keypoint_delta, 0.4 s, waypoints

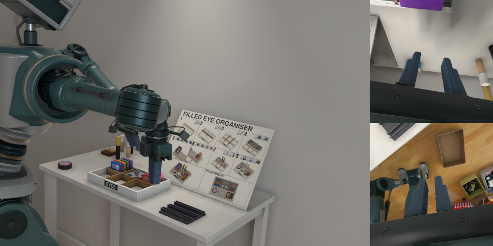R -60 445 1153, 0 100 0, 52 1 -86, 13. L -172 498 1653, 29 92 27, -69 0 73, 35. Base. Camera 604, 2 23 97, 100 -7 0

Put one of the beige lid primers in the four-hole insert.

R500500500 L489493691439520440430520433
